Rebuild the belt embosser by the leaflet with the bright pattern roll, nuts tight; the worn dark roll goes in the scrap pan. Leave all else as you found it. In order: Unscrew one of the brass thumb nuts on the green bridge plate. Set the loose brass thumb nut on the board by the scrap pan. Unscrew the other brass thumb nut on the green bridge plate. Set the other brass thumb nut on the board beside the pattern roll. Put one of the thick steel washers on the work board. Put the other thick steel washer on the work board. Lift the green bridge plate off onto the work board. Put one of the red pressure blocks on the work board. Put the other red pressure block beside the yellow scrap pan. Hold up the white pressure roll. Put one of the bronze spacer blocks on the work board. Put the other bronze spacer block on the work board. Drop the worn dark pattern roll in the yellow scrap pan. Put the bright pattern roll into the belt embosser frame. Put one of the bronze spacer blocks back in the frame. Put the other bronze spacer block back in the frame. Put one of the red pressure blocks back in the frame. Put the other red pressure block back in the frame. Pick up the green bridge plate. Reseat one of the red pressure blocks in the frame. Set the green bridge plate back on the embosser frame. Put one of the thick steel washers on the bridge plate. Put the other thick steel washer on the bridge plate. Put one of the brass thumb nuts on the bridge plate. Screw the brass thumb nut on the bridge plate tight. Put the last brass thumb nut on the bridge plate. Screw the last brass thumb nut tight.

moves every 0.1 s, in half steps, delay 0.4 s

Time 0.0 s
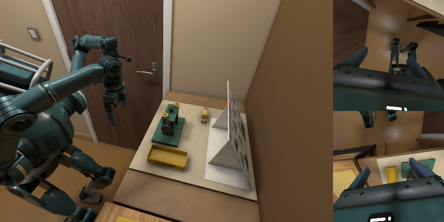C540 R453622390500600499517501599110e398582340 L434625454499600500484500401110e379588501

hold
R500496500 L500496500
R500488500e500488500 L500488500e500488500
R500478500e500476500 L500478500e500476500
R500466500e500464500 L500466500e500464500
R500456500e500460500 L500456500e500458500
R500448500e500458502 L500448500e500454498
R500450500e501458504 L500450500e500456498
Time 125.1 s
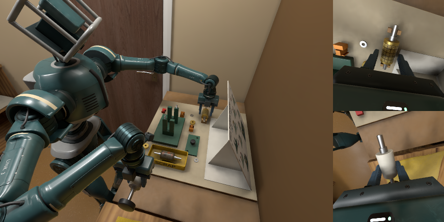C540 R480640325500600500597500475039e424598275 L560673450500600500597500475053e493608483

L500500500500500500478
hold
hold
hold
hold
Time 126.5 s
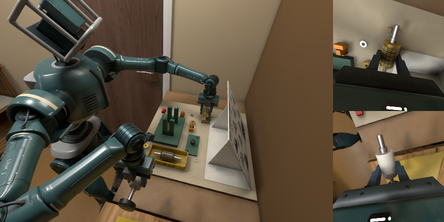C540 R480640325500600500597500475039e424598275 L560666450500600500597500475039e493605485

L409450451
L405454448
L406454446e495480511
L408452447e498476504
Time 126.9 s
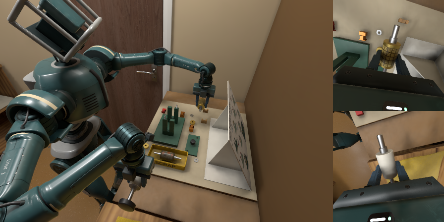C540 R480640325500600500597500475039e424598275 L546649442500600500597500475039e491598493

L406454446e500480498
L404462446e503486492
L409474449e506488487
L434504462e505498489
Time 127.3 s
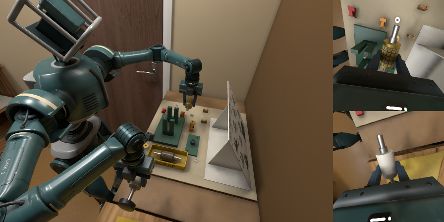C540 R480640325500600500597500475039e424597275 L527640432500600500597500475039e489595496

L464530478
L485532490
L494516497
hold
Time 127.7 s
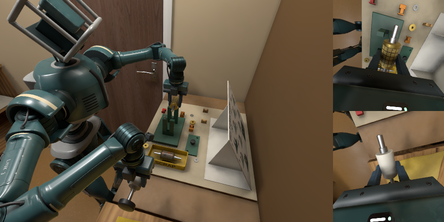C540 R480640325500600500597500475039e424598275 L509636422500600500597500475039e490593494

L498496500
hold
hold
hold
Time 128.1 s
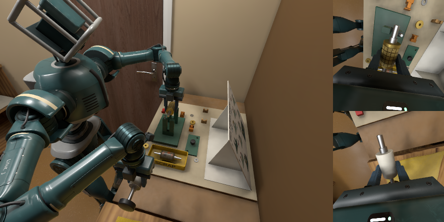C540 R480640325500600500597500475039e424598275 L507642421500600500597500475039e490595494

L500514498
L500534498
L498538498
L498526500
L500510500
hold
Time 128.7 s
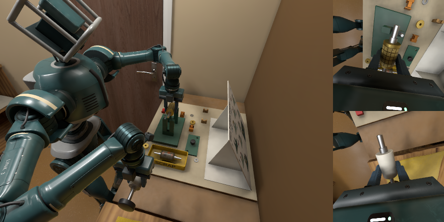C540 R480640325500600500597500475039e424598275 L507646420500600500597500475039e490597494

L500496502
hold
L498498500
L500518500
